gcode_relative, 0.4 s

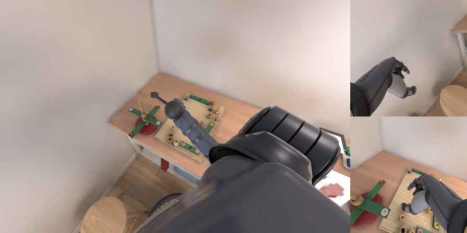R 476 -322 201, 35 13 -93, 34 -94 0, 27, tips 15 18 125, 15 76 126, 6 43 74, -10 40 66, -22 40 59. L 341 405 257, 26 0 -97, -97 0 -26, 26, tips 15 -18 124, 15 -75 126, 7 -44 74, -10 -40 66, -22 -39 60. Base. Head -40 54. Camera 106 -47 781, 45 -38 -81, -64 -77 0

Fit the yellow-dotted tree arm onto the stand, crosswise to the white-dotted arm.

T1 G91 G1 X-58.2 Y-44.0 Z0.4 A-0.6 B1.4 C-24.4 S27.3
